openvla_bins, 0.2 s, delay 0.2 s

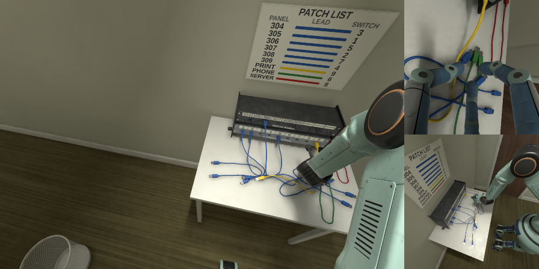R 506 152 759, 60 13 79, 76 21 -61, 26, tips 0 -21 146, 18 11 146, -18 11 147. Base. Camera 758, 0 -62 -79

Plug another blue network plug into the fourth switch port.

128 128 128 128 129 130 47 128 128 128 128 128 128 128 128 128 128 128 128
